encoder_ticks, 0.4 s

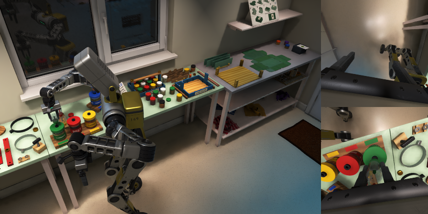R joints 84 47 -78 106 -92 98 133, 432 -194 201, 1 0 -100, 96 28 0, 34. L joints 52 121 -29 126 -59 99 -162, 222 413 335, 0 0 -100, 0 -100 0, 110. Torso joints 412. Base. Camera 72 1205 1307, -20 -76 -62, -97 24 1
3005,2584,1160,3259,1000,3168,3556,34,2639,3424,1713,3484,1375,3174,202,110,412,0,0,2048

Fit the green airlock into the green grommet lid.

2990,2584,1139,3255,981,3139,3551,0,2639,3424,1711,3485,1374,3173,202,110,413,0,0,2048
